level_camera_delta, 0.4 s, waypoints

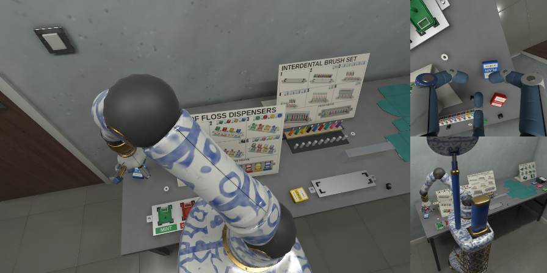R -244 704 317, 0 100 1, -71 -1 70, 40, tips 0 -28 132, 24 14 133, -25 14 133. Base. Head -10 57. Camera 801, 0 83 55, 100 0 0

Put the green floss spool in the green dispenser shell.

R525505648500523500499t500500500i500500500m500500500 B500500500
